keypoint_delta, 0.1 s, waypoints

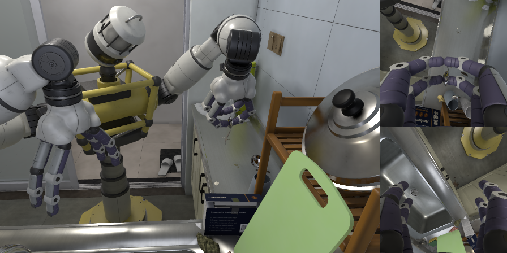R -298 486 599, 0 100 0, 44 0 90, 202, tips 29 -117 235, 29 116 235, -29 116 235, -29 -116 235. L 153 447 924, -1 91 40, 96 -10 26, 0, tips 29 12 210, 29 -11 210, -29 -14 211, -29 13 211. Camera 678, 2 46 89, 100 -3 0

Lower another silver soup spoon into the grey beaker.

R499500500500501500500500500i500500500m500500500r500500500 L489478471525508476525510476t500499499i500502498m500503498r500496498
